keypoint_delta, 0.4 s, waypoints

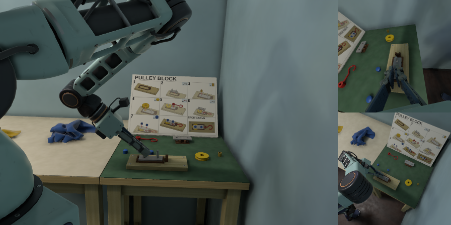R -74 312 683, 68 70 21, 29 1 -96, 6. Base. Camera 364, 1 25 97, 100 -4 0

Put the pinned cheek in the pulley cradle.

R500503500495500515505500484 B501500500
